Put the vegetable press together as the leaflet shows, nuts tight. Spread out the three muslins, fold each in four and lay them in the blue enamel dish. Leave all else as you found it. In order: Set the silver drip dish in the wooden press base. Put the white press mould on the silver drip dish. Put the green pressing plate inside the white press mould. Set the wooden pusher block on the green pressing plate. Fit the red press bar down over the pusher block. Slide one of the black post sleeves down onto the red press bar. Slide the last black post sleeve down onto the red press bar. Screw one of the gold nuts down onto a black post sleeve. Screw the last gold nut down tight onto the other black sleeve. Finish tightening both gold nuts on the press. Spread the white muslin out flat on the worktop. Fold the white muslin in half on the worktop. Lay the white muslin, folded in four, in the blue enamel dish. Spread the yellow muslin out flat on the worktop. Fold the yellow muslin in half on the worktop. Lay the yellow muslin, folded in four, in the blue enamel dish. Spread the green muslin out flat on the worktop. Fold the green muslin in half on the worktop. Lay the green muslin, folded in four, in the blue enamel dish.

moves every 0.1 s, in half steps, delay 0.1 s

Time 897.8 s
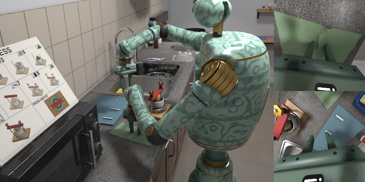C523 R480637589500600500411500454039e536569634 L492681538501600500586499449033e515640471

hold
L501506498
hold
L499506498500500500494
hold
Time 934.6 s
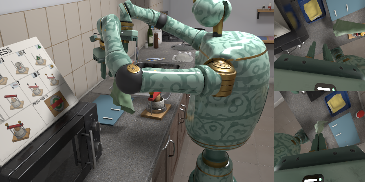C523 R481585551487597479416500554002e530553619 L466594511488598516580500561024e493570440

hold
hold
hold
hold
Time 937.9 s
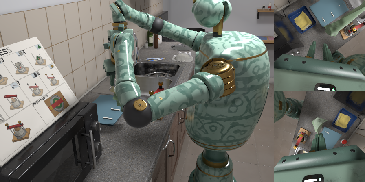C523 R479585552500599488408496461002e523558609 L475601511480586547591498542024e499593426

R498500501503470503500 L515516502514510507500
R498498501501470502500 L513516503515512509500
R498498501501468502500 L513516503516512506500
R498500501501468504500e499502498 L513516503516510504500
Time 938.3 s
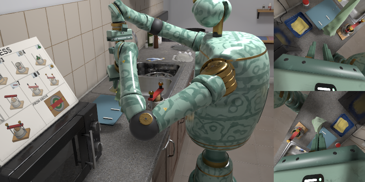C523 R478585552502600490421495438002e521559607 L478605511480578559594500533024e504605421

R498500501499468504500 L514516505516508504500
R499498502499468502500 L517518508518510504500
R500498500499468502500e499498498 L516518512518510504500
R500500500501470502500 L516518514518508504500
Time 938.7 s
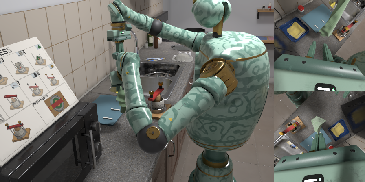C523 R478585552502600491436494423002e521560607 L480609512482571568596499527024e509611419

R498500501501470504500e502496499 L517518518518508504500e529552507
R498500501499468504500 L518520520518510504500
R498498501499468504500e500500500 L518520522518510504500
R498498501499468502500 L519520524518508504500
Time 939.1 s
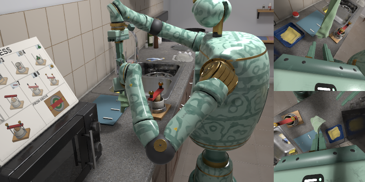C523 R477585552501600491459492409002e521560607 L484613516485560579598498519024e517625420

R498498501499468502500e499494496 L519522526518508504500
R500500500499468502500 L519522526518510504500
R498500501501470504500e502496499 L520522528518510504500
R498500501501470504500 L517520526515508502500
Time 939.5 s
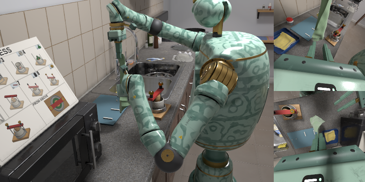C523 R477585552502600490481491402002e521559606 L488618522490548587599499513024e524635424

R498498501499468504500 L514518523513508503500
R498498501499468502500e499498498 L510514516509506502500
R498500501501468502500 L506506509504502501500
R500498500501470502500e502498499
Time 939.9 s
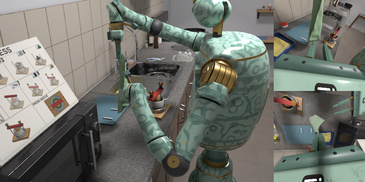C523 R476585552502600491502491400002e521559606 L490621526493541591600500508024e528640427

R500500500499476502500 L502500499
R500498500499482502500
hold
hold
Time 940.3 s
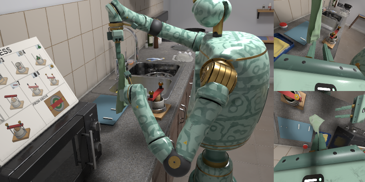C523 R476585552502600491520491402002e521560606 L490622526493541591600500508024e528640427

hold
hold
hold
R500500500500498500500
